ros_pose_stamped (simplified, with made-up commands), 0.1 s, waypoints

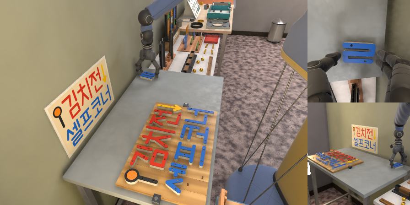R 763 -547 29, 4 -2 -100, 89 -45 4, 102, tips 0 -63 177, 15 62 178, -15 62 178. Base. Camera 685 655 724, 4 -78 -62, -100 0 -5
pose: {position: {x: 0.7628, y: -0.5466, z: 0.0287}, orientation: {x: 0.852, y: 0.522, z: 0.011, w: 0.018}}
gripper: {position: 0.1022}
thumb: {thumb_x: 0.0000, thumb_y: -0.0629, thumb_z: 0.1769}
index: {index_x: 0.0152, index_y: 0.0618, index_z: 0.1781}
middle: {middle_x: -0.0152, middle_y: 0.0619, middle_z: 0.1781}
base: {forward: 0.0000, left: 0.0000, turn_left: 0.000}

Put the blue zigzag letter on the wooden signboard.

pose: {position: {x: 0.7627, y: -0.5464, z: 0.0270}, orientation: {x: 0.851, y: 0.524, z: 0.011, w: 0.017}}
gripper: {position: 0.1016}
thumb: {thumb_x: 0.0000, thumb_y: -0.0635, thumb_z: 0.1769}
index: {index_x: 0.0152, index_y: 0.0615, index_z: 0.1781}
middle: {middle_x: -0.0152, middle_y: 0.0615, middle_z: 0.1781}
